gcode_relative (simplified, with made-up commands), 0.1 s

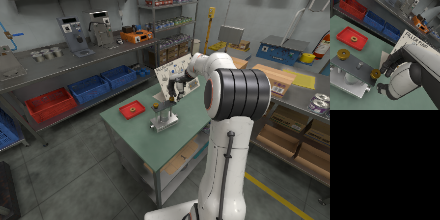R 716 -88 197, -1 1 -100, 94 33 -1, 30, tips 22 41 176, 34 92 178, 9 92 178, -14 57 93, -30 56 84. Base. Head -13 42. Camera 23 138 743, 72 -16 -67, -22 -98 0

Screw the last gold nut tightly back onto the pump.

G91 G1 X2.0 Y5.8 Z0.3 A0.0 B0.0 C0.0 S30.4
